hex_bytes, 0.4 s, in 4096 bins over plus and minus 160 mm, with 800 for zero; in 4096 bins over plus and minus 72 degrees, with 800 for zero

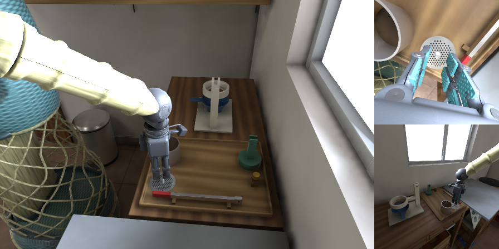R -92 586 526, -1 100 0, 14 0 -99, 32. Base. Camera 655, -1 62 78, 100 2 0

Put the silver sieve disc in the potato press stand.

80580B9B4800800800BAB800800800
